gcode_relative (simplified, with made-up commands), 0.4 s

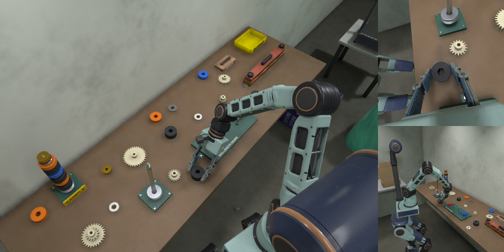R 391 64 32, -16 52 -84, 96 28 0, 55. Base. Camera -35 397 1071, 49 -33 -80, -55 -84 1

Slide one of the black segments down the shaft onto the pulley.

G91 G1 X-0.1 Y1.9 Z18.1 A0.0 B0.0 C0.0 S43.5
